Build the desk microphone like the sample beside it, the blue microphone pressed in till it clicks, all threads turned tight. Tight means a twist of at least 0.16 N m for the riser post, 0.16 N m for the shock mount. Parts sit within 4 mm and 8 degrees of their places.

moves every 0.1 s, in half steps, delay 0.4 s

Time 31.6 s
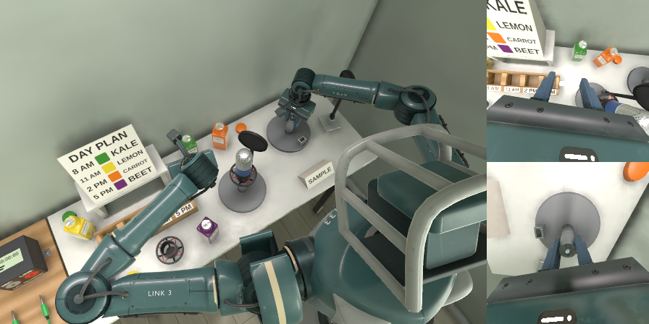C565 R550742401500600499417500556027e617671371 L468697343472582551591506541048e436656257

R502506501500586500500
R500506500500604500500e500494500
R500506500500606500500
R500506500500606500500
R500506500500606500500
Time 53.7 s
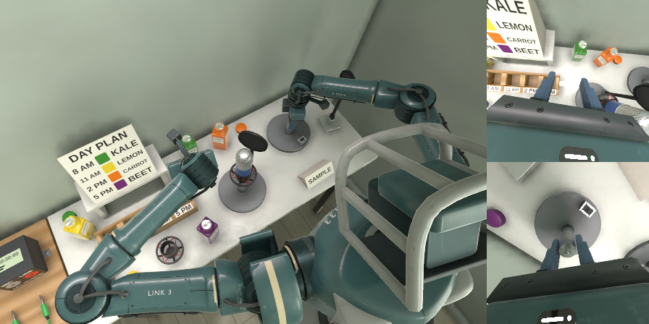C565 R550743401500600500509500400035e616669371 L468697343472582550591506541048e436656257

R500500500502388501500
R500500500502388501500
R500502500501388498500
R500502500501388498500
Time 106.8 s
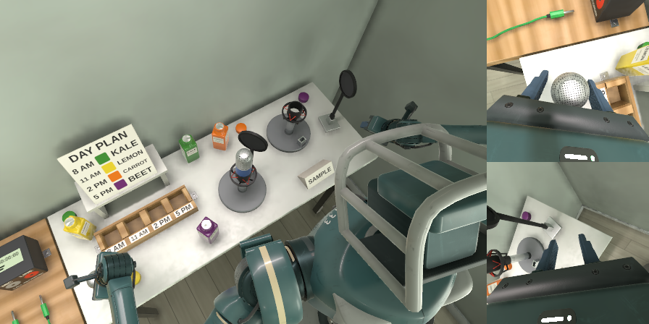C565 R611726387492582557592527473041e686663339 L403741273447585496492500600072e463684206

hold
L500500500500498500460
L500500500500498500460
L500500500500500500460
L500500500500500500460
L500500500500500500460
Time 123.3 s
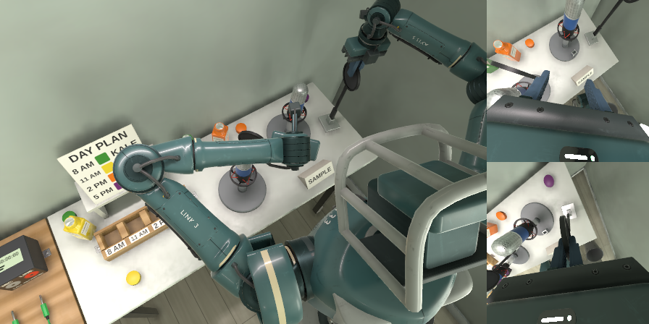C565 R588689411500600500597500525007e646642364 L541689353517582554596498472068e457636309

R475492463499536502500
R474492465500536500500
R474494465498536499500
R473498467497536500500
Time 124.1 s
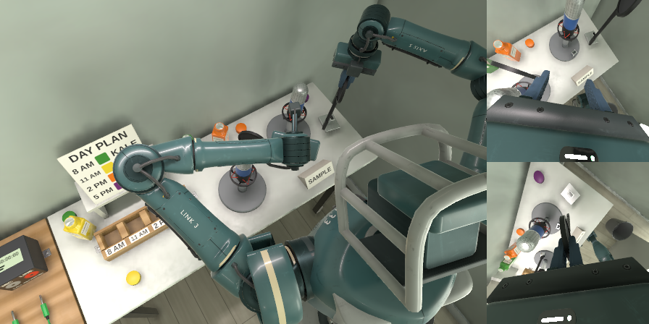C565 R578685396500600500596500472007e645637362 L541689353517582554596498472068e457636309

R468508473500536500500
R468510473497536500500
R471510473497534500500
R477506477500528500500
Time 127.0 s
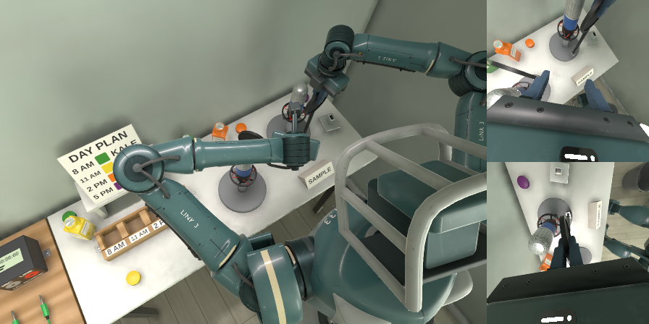C565 R560694390500600500563500423007e631635364 L541689353517582554596498472068e457636309

R500504500
R500512500
R500520500
R500524500
R500520500
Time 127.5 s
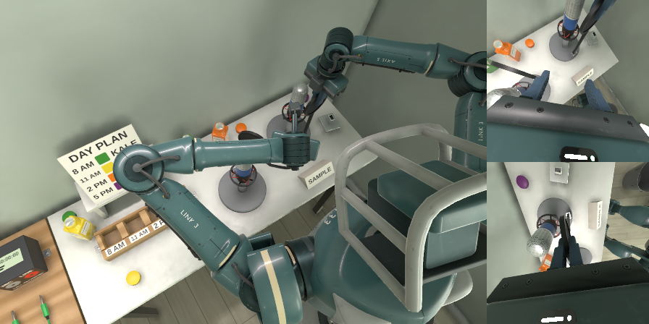C565 R560695390500600500563500423007e631635365 L541689353517582554596498472068e457636309

R500514500
R500508500
hold
hold
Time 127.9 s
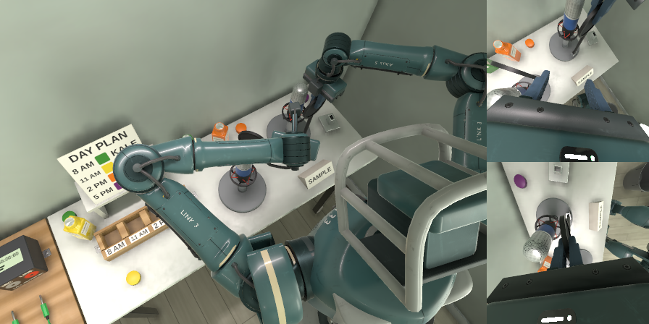C565 R560700390500600500563500423007e631637365 L541689353517582554596498472068e457636309

R502508501500500500517
hold
hold
hold
hold
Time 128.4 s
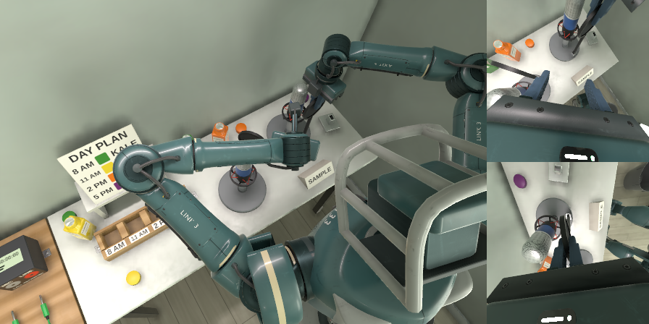C565 R560700390500600500563500423007e631637365 L541689353517582555596498472068e457636309

hold
R500496500
R500486500
R500470500
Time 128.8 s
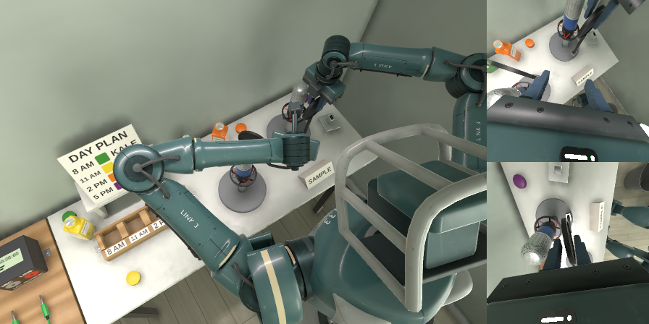C565 R560701390500600500563500423024e631638366 L541689353517582554596498472068e457636309

R500454500502500501500
R503440500506500502500
R510432500512500504500
R527438498519500505500
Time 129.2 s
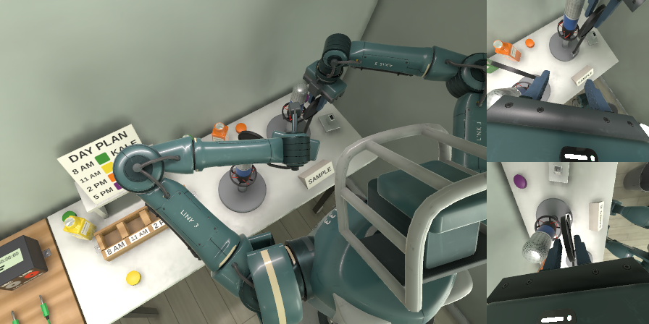C565 R561699390500600500563500423024e632637365 L541689353517582554596498472068e457636309

R548456496526500505500
R565484494532500507500e588482464
R579510492532500507500
R586524490531500509500
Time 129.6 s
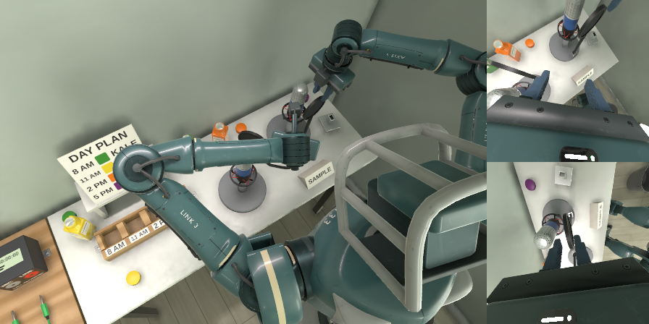C565 R562686390498600507563506423024e634632363 L541689353517582554596498472068e457636309

R587530488531500509500
R584526486531500506500
R579522485529500505500
R565516487525500507500
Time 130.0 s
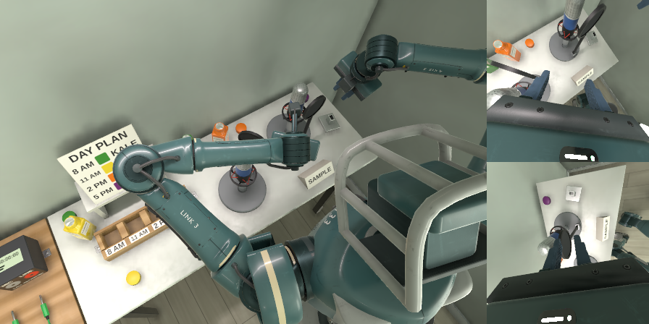C565 R577684388493595529562527427024e651628356 L541689353518582554596498472068e457636309

R547510491516500505500
R529504495510500500500
hold
hold
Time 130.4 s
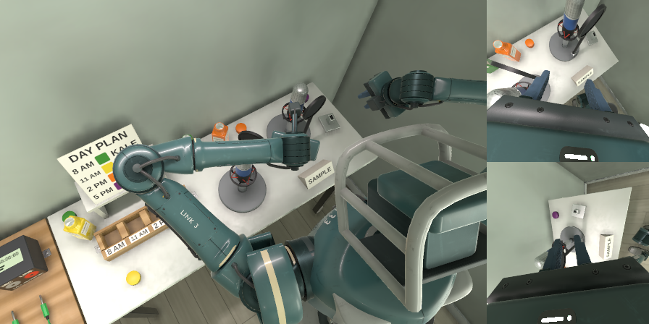C565 R594689386487586550560547436024e674637345 L541689353518582554596498472068e457636309

hold
hold
hold
hold
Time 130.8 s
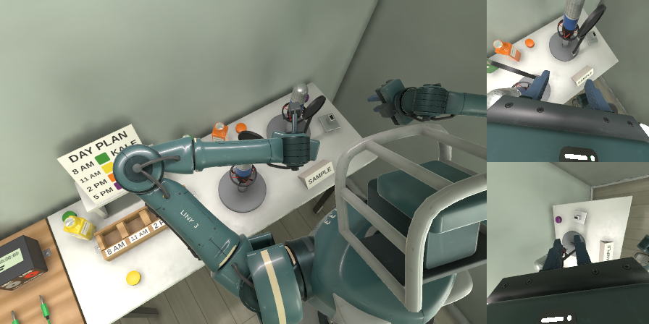C565 R600689385486582556560552439024e681643340 L541689353517582554596498472068e457636309

hold
hold
hold
hold
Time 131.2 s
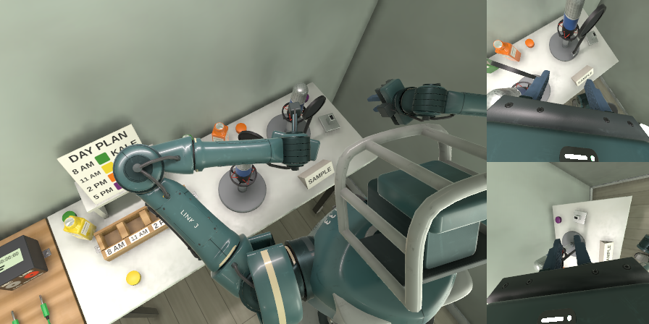C565 R600689385486582556560552439024e681643340 L541689353517582554596498472068e457636309

hold
hold
hold
hold
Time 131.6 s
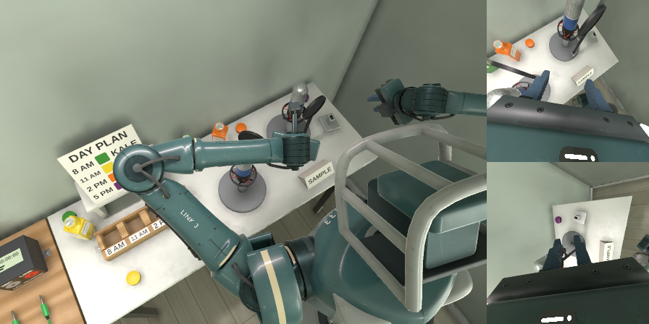C565 R600689385486582556560552439024e681643340 L541689353517582554596498472068e457636309

done
